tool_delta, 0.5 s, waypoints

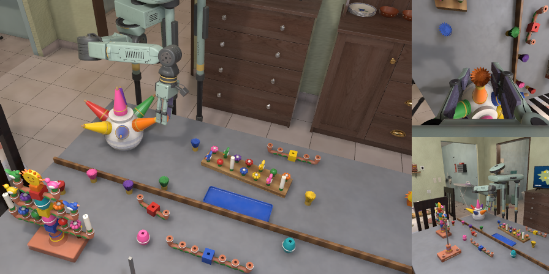R -130 889 1119, -9 97 -21, -44 -23 -87, 44. Base. Camera 1085, 2 66 75, 100 -3 0

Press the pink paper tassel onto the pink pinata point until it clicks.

R499502470500499500505 B500500500
